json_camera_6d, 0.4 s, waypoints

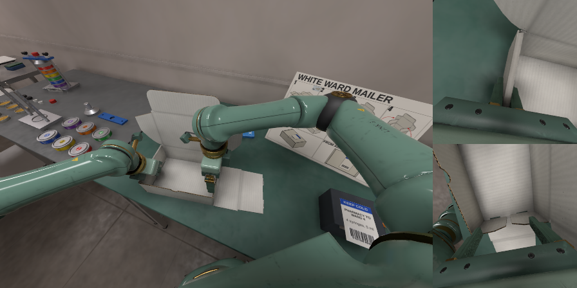R -5 97 469, 0 68 74, 18 -73 66, 100. L -230 96 550, 9 29 95, 98 14 -13, 9. Base. Head -16 48. Camera 502, 0 -67 -74
{"right": {"position": [-0.005, 0.097, 0.469], "rotation": [-0.983, -0.132, 0.126, 0.182, -0.725, 0.664], "gripper": 0.100}, "left": {"position": [-0.230, 0.096, 0.550], "rotation": [0.175, -0.946, 0.272, 0.981, 0.143, -0.133], "gripper": 0.009}, "base": [0.000, 0.000, 0.000], "head": [-0.278, 0.838]}

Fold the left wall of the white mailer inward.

{"right": {"position": [-0.006, 0.097, 0.470], "rotation": [-0.983, -0.131, 0.127, 0.182, -0.725, 0.664], "gripper": 0.100}, "left": {"position": [-0.230, 0.107, 0.563], "rotation": [0.171, -0.947, 0.272, 0.981, 0.137, -0.140], "gripper": 0.008}, "base": [0.000, 0.000, 0.000], "head": [-0.276, 0.838]}
